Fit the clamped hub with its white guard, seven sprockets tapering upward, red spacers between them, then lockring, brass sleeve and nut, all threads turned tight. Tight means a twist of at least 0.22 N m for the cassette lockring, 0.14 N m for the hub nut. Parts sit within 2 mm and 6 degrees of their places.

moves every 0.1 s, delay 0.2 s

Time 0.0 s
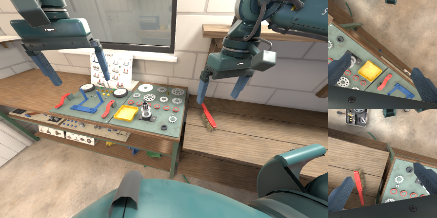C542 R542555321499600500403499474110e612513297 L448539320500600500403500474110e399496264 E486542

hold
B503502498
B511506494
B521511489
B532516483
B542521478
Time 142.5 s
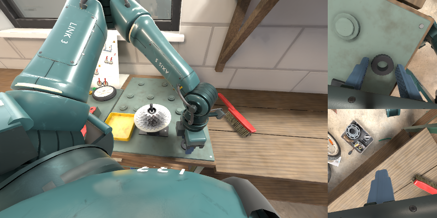C545 R603555266499600500415499553000e625515196 L522598301500600500507500400050e469502334 E533545

hold
hold
hold
hold
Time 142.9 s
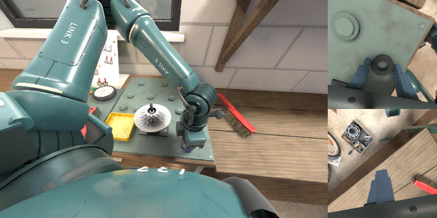C545 R603555266499600500415499553000e625515196 L522598301500600500507500400040e469502334 E533545

L500497500
L500492500
L498482501500499500500
L495474502500497500500
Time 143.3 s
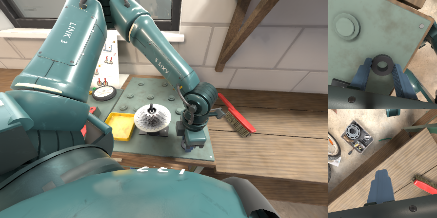C545 R603555266499600500415499553000e625515196 L522597301500600500507500400039e468502334 E533545

L493472503500492500500e479486493
L493474504500486500500
L493478504500482500500
L494483503500481500500
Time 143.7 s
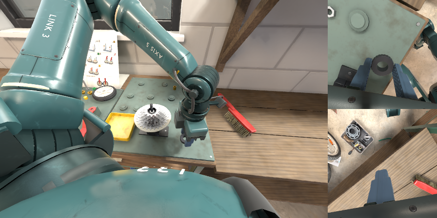C545 R603555266499600500415499553000e625515196 L520587302500600500515500401039e462498332 E533545

L494485503500481500500
L494486503500481501500
L494487504500481501500
L494487504500481500500
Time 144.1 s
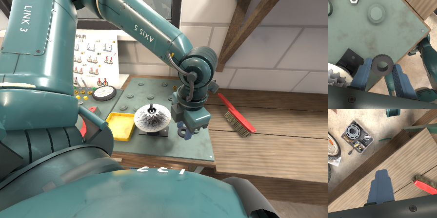C545 R603555266499600500415499553000e625515196 L518580303501600500542500409039e454494329 E533545

L494487504500481500500e487491491
L493487504500482500500e487491491
L493487504500482500500e487493492
L493488504500481500500e487494492
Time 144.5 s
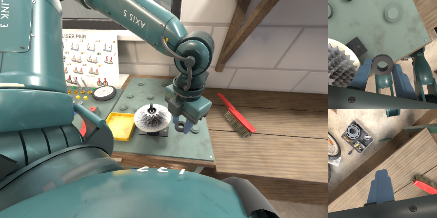C545 R603555266499600500415499553000e625515196 L515574305500600500565500424039e449491326 E533545

L493488504500481500500e487496493
L492488504500481500500e486500497
L492488504500482500500e486505501
L492488505500482500500e486508504
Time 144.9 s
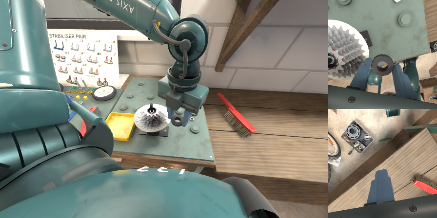C545 R603555266499600500415499553000e625515196 L512569307500600500583500445039e444488323 E533545

L492489505500481501500e486509504
L491489505500481501500e487506501
L491490505500481500500e486505499
L491489505500481500500e485506500
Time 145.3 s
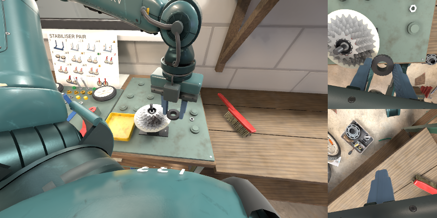C545 R603555266499600500415499553000e625515196 L508564309500600500596500473039e436491323 E533545

L490490505500482500500e486506500
L490490506500482500500e486507500
L489491506500481500500e487508501
L489491506500481500500e487508500
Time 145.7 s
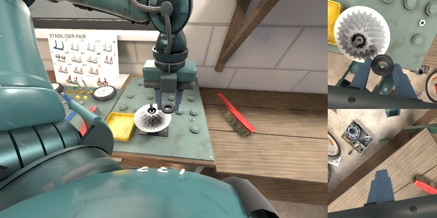C545 R603555267499600500415499553000e625515196 L504560311500600500600500497039e431494323 E533545

L488491506500481501500e487509500
L486492507500482501500e485512501
L482494510500484500500e481515500
L480497512500486500500e478518500
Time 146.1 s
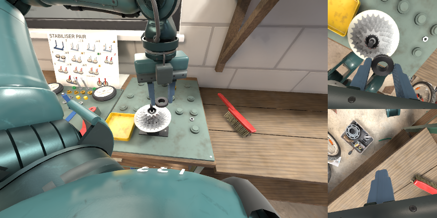C545 R603555266499600500415499553000e625515196 L499556313500600500597500525039e425497323 E533545

L483504509500491500500e484520503
L490510505
L496508503
L499503501
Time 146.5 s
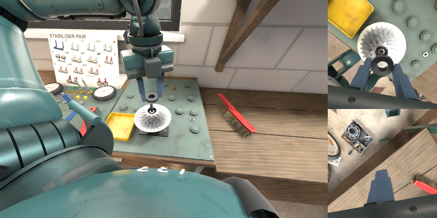C545 R603555266499600500415499553000e625515196 L492556317500600500591500541039e418505324 E533545

hold
hold
L500506499
L500513499
L500518499
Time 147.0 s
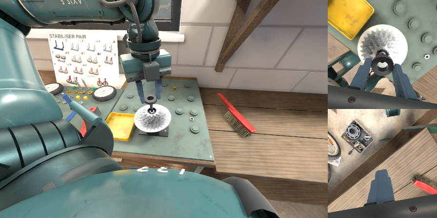C545 R603555266499600500415499553000e625515196 L492558318500600500591500540039e416507324 E533545

L500518499
L501515500
L500511500
L500505500
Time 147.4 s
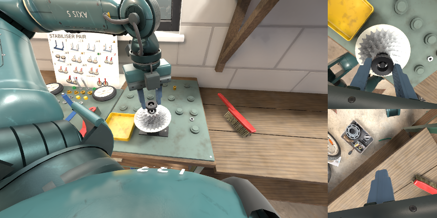C545 R603555266499600500415499553000e625515196 L492564317500600500591500540039e417509326 E533545

hold
L500500500
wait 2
L500501500
L500502500
L500503500
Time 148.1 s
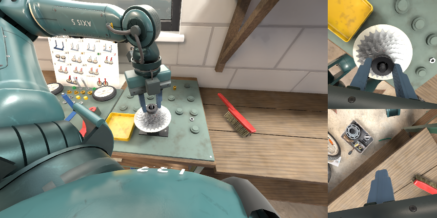C545 R603555266499600500415499553000e625515196 L492567317500600500592500540039e417510326 E533545

L500503500
L500500500
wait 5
L500500500500524500500
L500501500500549500500
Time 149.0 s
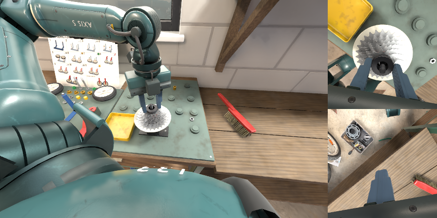C545 R603555266499600500415499553000e625515196 L492568317500600500592500540039e417510326 E533545

L500501500500561500500e500508504
L500501500500562500500
L500501500500562500500
L500501500500562500500e500506503
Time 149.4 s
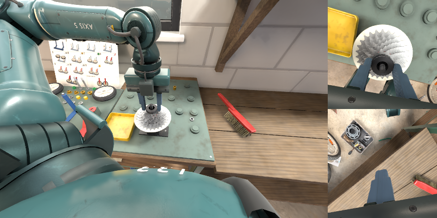C545 R603555266499600500415499553000e625515196 L492568317500600500599500485039e417512328 E533545

L500501500500562500500
L500501500500562500500
L500501500500562500500e501506503
L500501500500562500500
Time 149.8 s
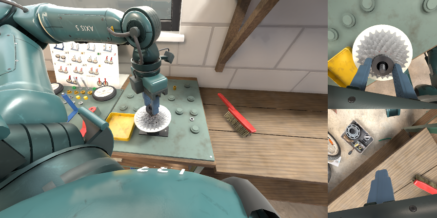C545 R603555267499600500415499553000e625515196 L491568318500600500550500413039e417515329 E533545

L500501500500562500500
L500501500500561500500e501503501
L500501500500561500500
L500501500500562501500
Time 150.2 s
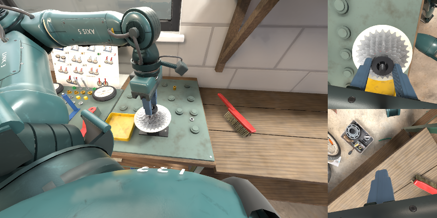C545 R603555267499600500415499553000e625515196 L491568318500600500463500407039e417519330 E533545

L500501500500562501500
L500501499500562500500e501505502
L500501499499562500500
L500501499499562501500
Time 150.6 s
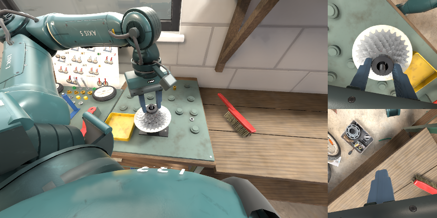C545 R603555266499600500415499553000e625515196 L492568318500600501405500470039e418521332 E533545

L499501499500562501500e501505502
L499501499500561501500
L499501500500559501500
L499501500500553501510e501503502
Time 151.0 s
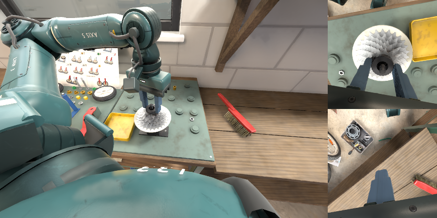C545 R603555266499600500415499553000e625515196 L492568318501600500417500556039e418523332 E533545

L499501500500533501508
L499501500500513500500
hold
hold
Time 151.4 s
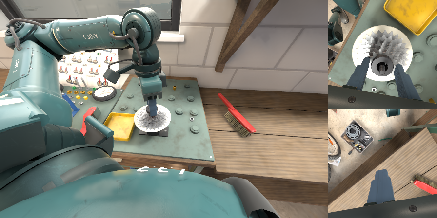C545 R603555267499600500415499553000e625515196 L491568318500600500473500596047e418524333 E533545

hold
L500500500500475500500
L500500500500450500500
L500500500500439500500e500492497
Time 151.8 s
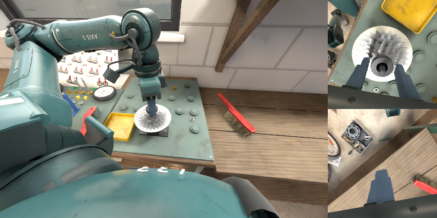C545 R603555266499600500415499553000e625515196 L491568318501600500476500597047e418524333 E533545

L501500500500438500500
L501499500500438500500
L500500500500438500500
L500500500500438500500e498493497
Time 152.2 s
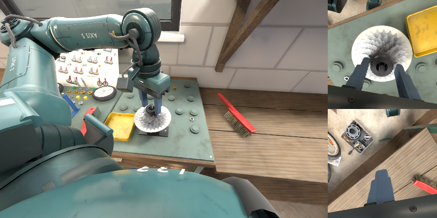C545 R603555266499600500415499553000e625515196 L491568318500600500414500551047e418522332 E533545

L500500500500439500500
L500500500500439500500
L500500500500438500500e498496498
L500500500501438500500
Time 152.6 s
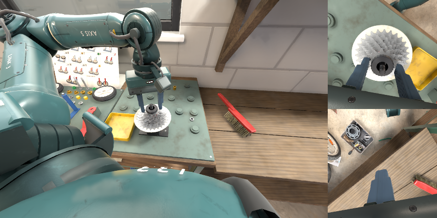C545 R603555266499600500415499553000e625515196 L492568318500600500407500464047e418520331 E533545

L500500499501438500500e498493497
L500500500500439499500
L500500500500439499500e498494496
L500500500500438500500
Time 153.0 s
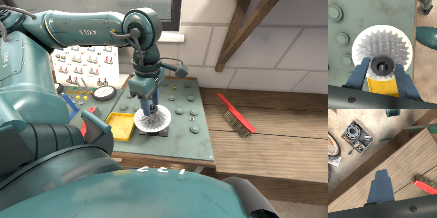C545 R603555266499600500415499553000e625515196 L491568318500600500470500405047e418518330 E533545

L500500500500438500500
L500500500500438500500e500492496
L500500500500438500500
L500499500500439500500
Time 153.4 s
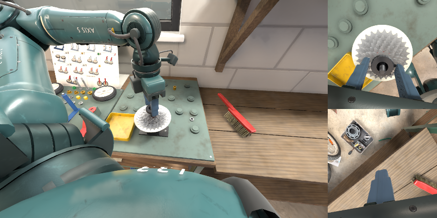C545 R603555267499600500415499553000e625515196 L491568318500600500556500417047e417516329 E533545

L500500500500439500500e500492496
L500500500500438500500
L500500500500438500500
L500500500500440500500e501491495
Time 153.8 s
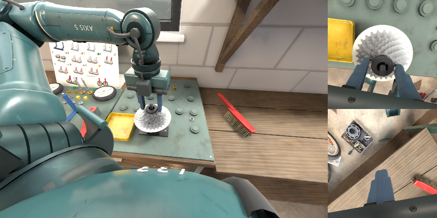C545 R603555266499600500415499553000e625515196 L491568318500600500600500491047e417513328 E533545

L500500500500446501480
L500499500500466500500
L500500500500487500500
hold
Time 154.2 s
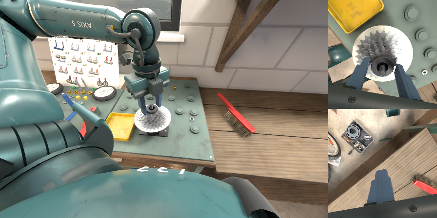C545 R603555266499600500415499553000e625515196 L491568318500600500572500570047e417509326 E533545

hold
L500500500500500500500
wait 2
L500500500500525500500
L500500500500550500500
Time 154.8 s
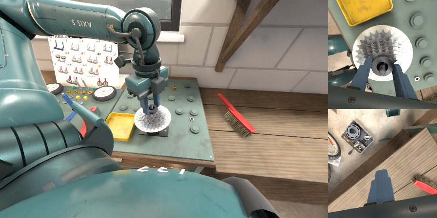C545 R603555266499600500415499553000e625515196 L492568318500600500563500577039e417509326 E533545

L500500500500561500500e500506503
L500500500500561500500
L500500500500562500500
L500500500500562500500
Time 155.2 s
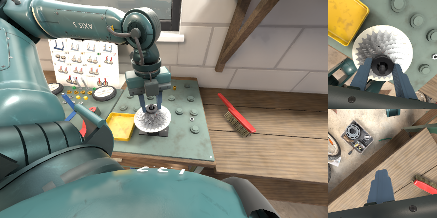C545 R603555266499600500415499553000e625515196 L492568318500600500598500520039e417511327 E533545

L500500500500562500500e501505503
L500500500500562500500
L500500500500562500500
L500500500500561500500e501507503
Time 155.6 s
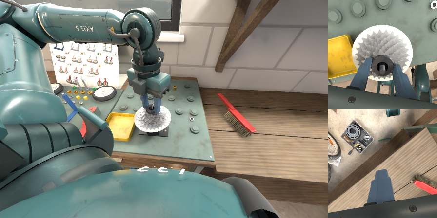C545 R603555267499600500415499553000e625515196 L492568318500600500577500436039e417514329 E533545

L500500500500561500500
L500500500500562500500e501504502
L500500500500562500500
L500500500500562501500
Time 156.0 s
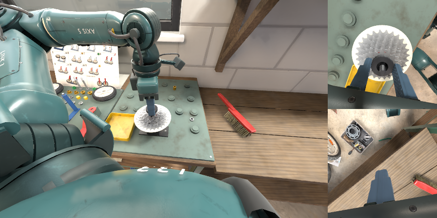C545 R603555266499600500415499553000e625515196 L492568318500600500487500401039e417518330 E533545

L500500500500562501500e501505503
L500500500500562500500
L500500500500562500500
L500500500500562500500e500505502
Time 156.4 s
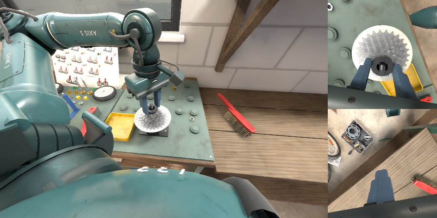C545 R603555266499600500415499553000e625515196 L492568318500600500421500439039e418519331 E533545

L500500500499562500500
L500500500499562501500
L499500500500562500500e501504501
L499500500500561500500
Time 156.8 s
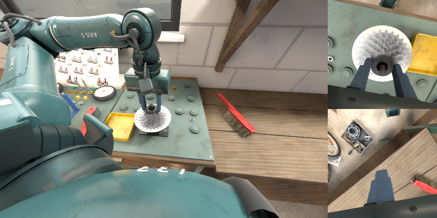C545 R603555267499600500415499553000e625515196 L492568318500600500403500524039e418522332 E533545

L499500500500559500500
L499500500500554501510e502503502
L500500500500534501508
L500500500500513500500
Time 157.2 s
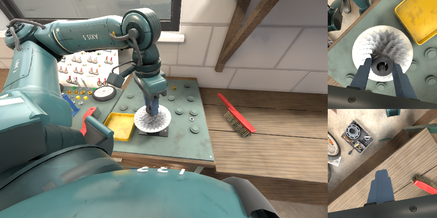C545 R603555266499600500415499553000e625515196 L491568318501600500455500590039e418524333 E533545

hold
L500500500500500500500
hold
hold
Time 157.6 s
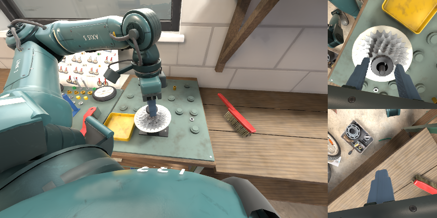C545 R603555266499600500415499553000e625515196 L491568318500600500475500597047e418525333 E533545

L500500500500475500500
L500500500500450500500
L500500500500439500500e498494497
L500500500500439500500
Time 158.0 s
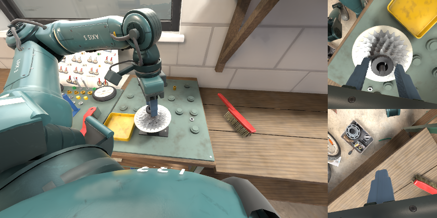C545 R603555266499600500415499553000e625515196 L492568318500600500453500588047e419524333 E533545

L500500500501438500500
L500500500500438500500e498495498
L500500500500438500500
L500500500500438500500e498493497
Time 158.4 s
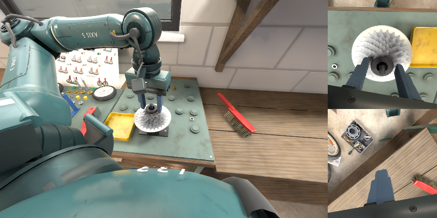C545 R603555266499600500415499553000e625515196 L491568318500600500400500507047e418522332 E533545

L500501499501439500500
L500500500501439500500
L500500500500438499500e498494496
L500500500500438499500
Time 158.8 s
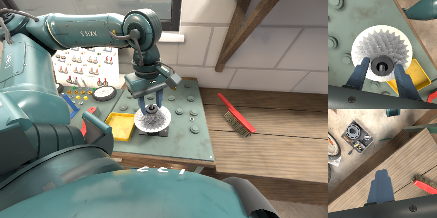C545 R603555267499600500415499553000e625515196 L491569317500600500424500435047e418520331 E533545

L500499500500438500500
L500500500500439500500e500494497
L500500500500439500500
L500500500501438500500
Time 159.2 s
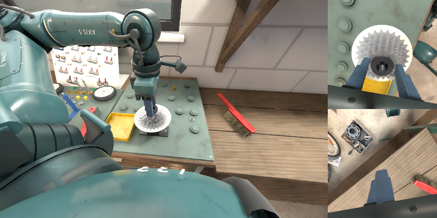C545 R603555266499600500415499553000e625515196 L491568318500600500504500400047e417518330 E533545

L500500500500438500500e500492496
L500500500500438500500
L500499500500438500500
L500500500500439500500e500492496
